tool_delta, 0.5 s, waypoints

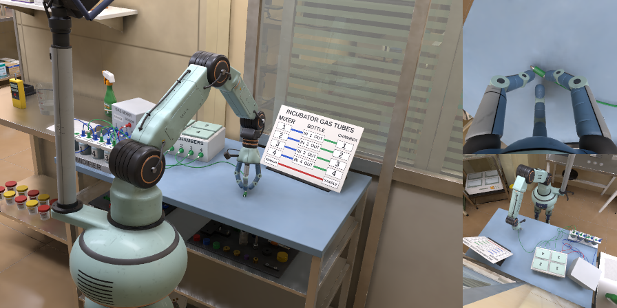R 99 858 1585, -4 96 -26, 16 27 95, 20, tips 0 -18 147, 15 9 146, -15 9 146. Base. Camera 897, 2 42 91, 100 -5 0

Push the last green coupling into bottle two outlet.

R501500517500499497501t500500500i500500500m500500500
